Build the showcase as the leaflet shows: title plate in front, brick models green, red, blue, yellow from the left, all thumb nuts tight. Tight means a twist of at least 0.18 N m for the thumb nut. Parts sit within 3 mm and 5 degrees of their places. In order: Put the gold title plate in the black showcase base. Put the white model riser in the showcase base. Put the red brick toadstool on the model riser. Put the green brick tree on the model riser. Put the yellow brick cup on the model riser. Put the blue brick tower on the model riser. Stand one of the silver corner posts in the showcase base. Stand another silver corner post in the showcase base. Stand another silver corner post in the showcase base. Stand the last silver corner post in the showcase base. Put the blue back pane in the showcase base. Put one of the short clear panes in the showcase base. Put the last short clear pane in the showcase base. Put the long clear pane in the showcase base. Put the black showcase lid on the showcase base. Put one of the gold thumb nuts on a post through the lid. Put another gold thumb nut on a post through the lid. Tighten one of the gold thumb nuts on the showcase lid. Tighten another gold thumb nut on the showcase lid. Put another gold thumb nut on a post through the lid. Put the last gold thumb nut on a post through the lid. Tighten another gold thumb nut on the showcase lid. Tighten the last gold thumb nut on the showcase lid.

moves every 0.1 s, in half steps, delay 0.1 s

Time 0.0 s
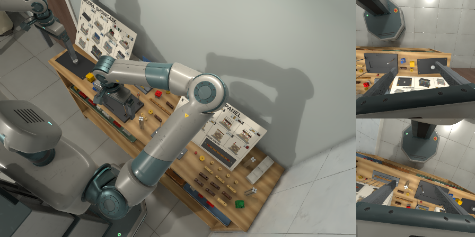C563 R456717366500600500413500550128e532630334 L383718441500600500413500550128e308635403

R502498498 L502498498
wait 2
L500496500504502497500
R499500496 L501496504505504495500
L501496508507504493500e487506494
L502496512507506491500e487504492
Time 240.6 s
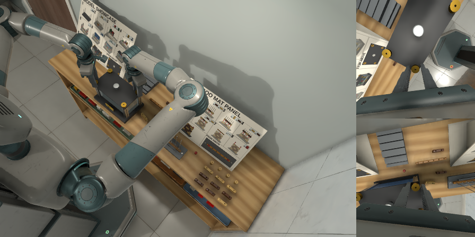C563 R471750410500600499562499422034e525661348 L417750422500600500510500401034e335681444

R499498496500358500500 L500498498500358500500
R499500496500358500500 L499498496500358500500
R502498498500358500500e507526503 L500498498500358500500e502488498
R500498498498358500500 L500498498500358500500
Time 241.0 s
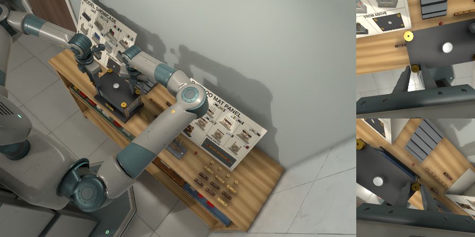C563 R471750410501600500600499496034e527666348 L417750422500600500582500442034e335679444

R500498498498358500500 L500498498502358500500
R500498498498358500500 L500498498500360500500e504486497
R500500498500358502500 L500498498500426500500
R500498498500358502500e504520501 L502498498500518500486
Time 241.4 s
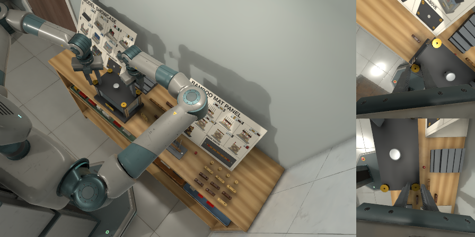C563 R471750410501600499569500573034e528670349 L416750422500600500597500524034e335676444

R500498498500358500500 L502498498500596500500
R500498498500358500500 L502498498500630500500
R500500498498358500500 L502498498500642500500
R502500498498358500500e501520504 L502498498500644500494e505516503
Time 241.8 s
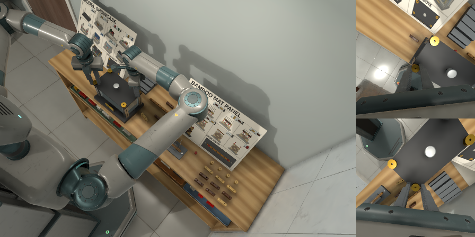C563 R470750410501600500490500600034e529673349 L416750422500600500600500494024e335677444

R501498496498358500500 L502498498500644500500
R499498496500358500500 L504498497500644500500
R500498498500358500500 L504498497500644500500e504510501
R502498498500358500500e500514502 L504498497500644500500
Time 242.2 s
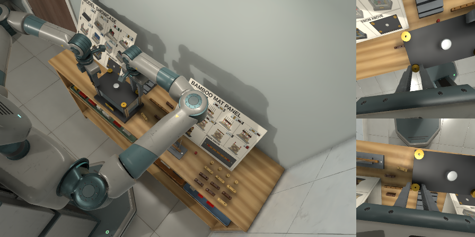C563 R470750410500600499418501558034e529677349 L416750422500600500561500421024e335680444

R502500498500388500500 L503498495500644498500
R502498498500472500500 L505498495498646498500
R499498496500560500485 L505498495498646500500
R499498496500618500500 L505498495498644500500e505514503
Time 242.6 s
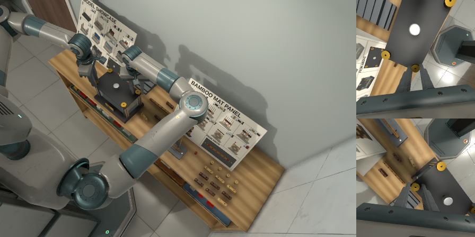C563 R471750410501600500400501498034e529678349 L416750422500600501480500402024e335681444

R501498496502638500500 L505496493498644498500
R499498496502642500500 L505496493498644498500
R499498496502642500500e494482501 L503496493498644498500e502512500
R499498496500642500494 L503496493498644498500
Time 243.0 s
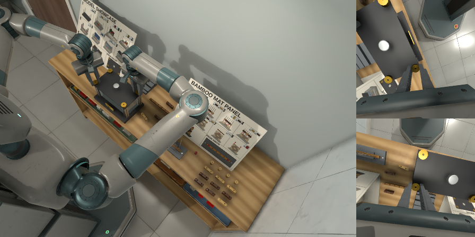C563 R471750410501600500425501566024e529676349 L416750422499600501413500451024e335683445

R497498496502642500500 L503496493498644500500
R498498498502642500500 L503496491498646500500e504510501
R498498498502642500500 L503496491498644500500e504508501
R498498498502642500500 L503496491498612500500
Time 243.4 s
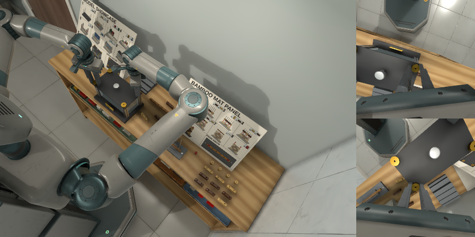C563 R471750410501600499501501600024e529673349 L416750422500600501406500534024e335685445

R498498498502642500500e494480501 L501496494498564500500
R498498498502642500500
R498498498502642500500 L501496494
R500498500502642498500
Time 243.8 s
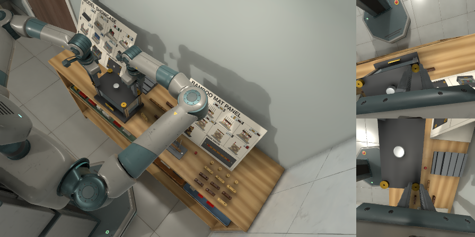C563 R471750409500600499576501565024e528670348 L417750422500600501432500573024e335686445

R500498500502642498500e490476502
R500498500502642498500
R500498500504642497500
R500498500502642498500
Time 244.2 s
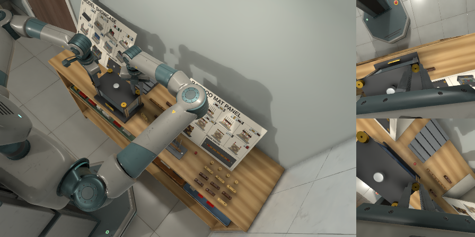C563 R471750409500600498599500485024e527666348 L417750422500600501433500574024e335686445

R500498500502642498500e486472502
R500498500502628498500
R502496500502586498500
hold
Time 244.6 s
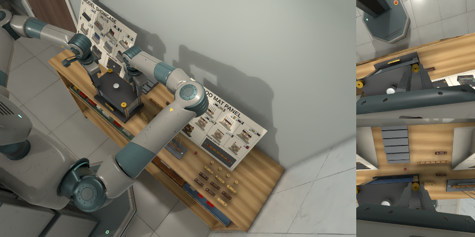C563 R470750409500600499555500417024e525661348 L417750422500600501433500574024e335686445

hold
hold
hold
R502496500500528498500 L501496494498530500500
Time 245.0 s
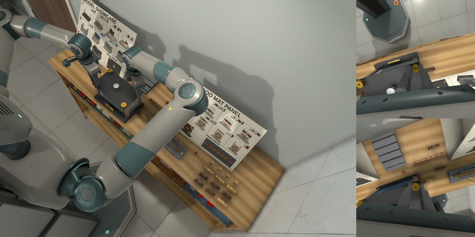C563 R470750409500600499539499408024e525660348 L417750422500600501433500574024e335686445

R502496500500552498500 L501496494498554500500
R502496500502548498500 L501496494498550500500
R502496498502528498500 L501496494500530500500
hold
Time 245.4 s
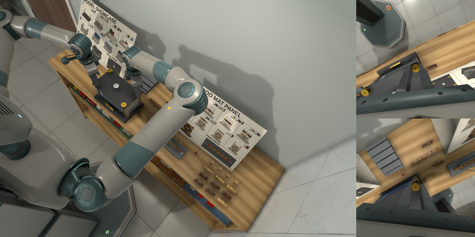C563 R470750409500600499522499402024e524659348 L417750422500600500447500585024e335687445

hold
hold
R502496498500528500500 L501496494500530500500
R502496498500552500500 L501496494500554500500
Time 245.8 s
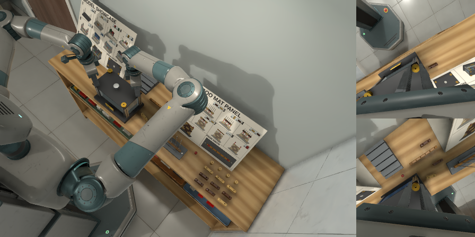C563 R470750410500600499515499401024e524658348 L417750422500600500453500588024e335687445

R502496498500550500500 L499496494500550500500
L501496494500530500500
hold
hold
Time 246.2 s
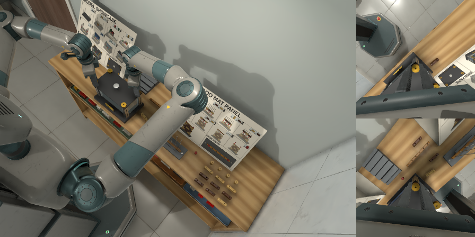C563 R471750410500600499492499400024e523657348 L417750422500600500475500597024e335687445

hold
R500496498502532500500 L501496494500532500500e504494499
R500496498502554500500 L501496494500554500500
R500496498502552500500e490486504 L501496494500552500500
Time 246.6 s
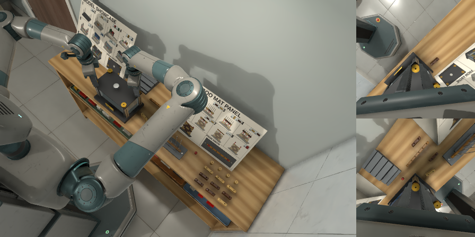C563 R471750410500600499487499401024e523657348 L417750422500600500480500598024e335687445

hold
R502496498500512500500
hold
hold
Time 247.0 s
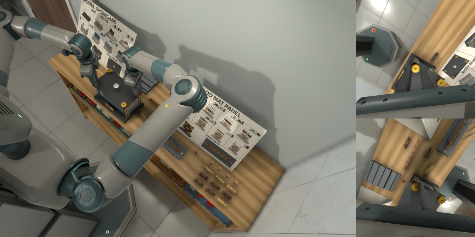C563 R470750410500600500466500406025e522655348 L416750422500600501500499600024e335687445

R502498498500460500514
R502498498500416500509
R502498498500382500500
R499498496500372500500
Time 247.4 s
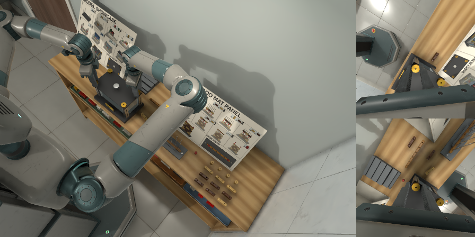C563 R471750410500600500486500401036e523656348 L416750422500600501501499600024e335687445

R499498496500370500500
R499498496500370500500e507528505
R499498496500370500500
R500498498500370500500
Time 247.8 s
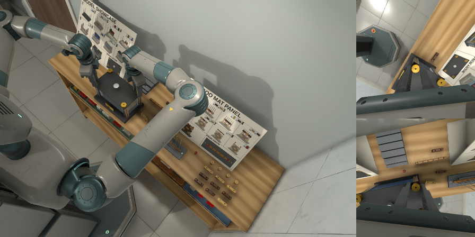C563 R471750410501600499559499419034e525661348 L416750422500600501501499600024e335687445

R501498496498370500500 L501496496498504500500
R501500496498370500500
R502498498500370500500e507526503
R500498498500384502500
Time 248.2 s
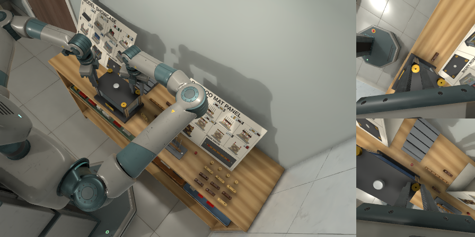C563 R471750410501600499599499485034e527666348 L416750422500600500501500600024e335687445

R500498498500458500500
R500498498500542500486e496496503
R500498498500604500500
R499498496502628500500
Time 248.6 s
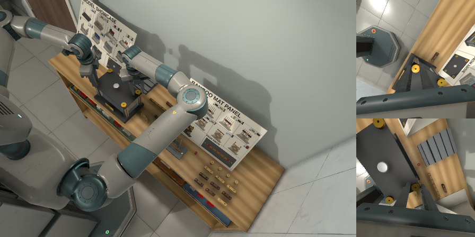C563 R471750410501600499598499519028e527668349 L416750422500600500502500600024e335687445

R499498496502634500500e492476499
R499498496502632500500
R500498498500634500500
R500498498500628500500 L501496496500502500500
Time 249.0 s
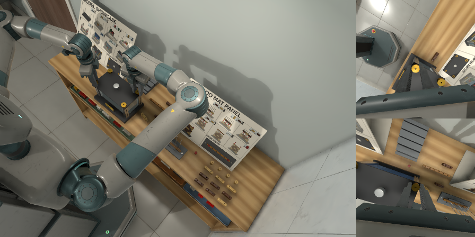C563 R471750410500600500584499445027e526664348 L416750422500600500502500600024e335687445

R500498498500590500490e488480504
R500496498502546500500
hold
hold
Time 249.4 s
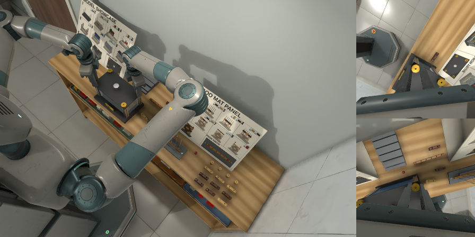C563 R471750410500600499540499408025e525660348 L416750422500600500502500600024e335687445

R500496498500502500504
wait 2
L501496496500454500514
L501496496500408500510
L501496496500372500500
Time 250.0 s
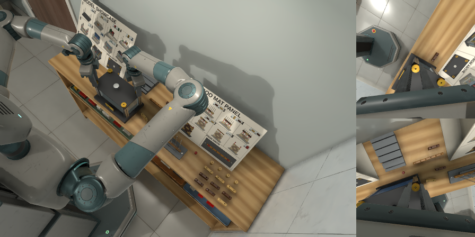C563 R471750410500600500539499408025e524659348 L417750422500600500496500600027e335687445

L499498496500362500500
L500500498500360500500e500494500
L500498498500360500500
L500498498500360500500
